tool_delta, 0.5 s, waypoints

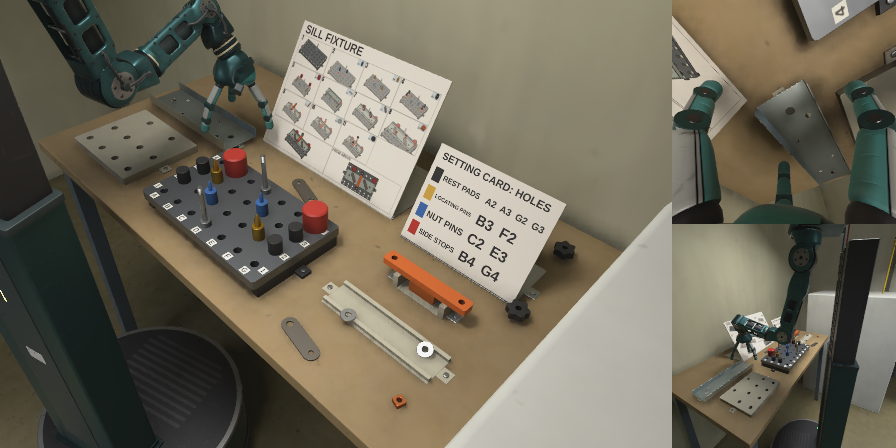R -230 692 1187, -8 100 3, -96 -8 28, 148, tips 0 -85 153, 73 42 153, -73 42 153. Base. Camera 776, 1 66 76, 100 -1 0

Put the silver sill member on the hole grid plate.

R420608532511501498500t500500500i500500500m500500500 B500500500
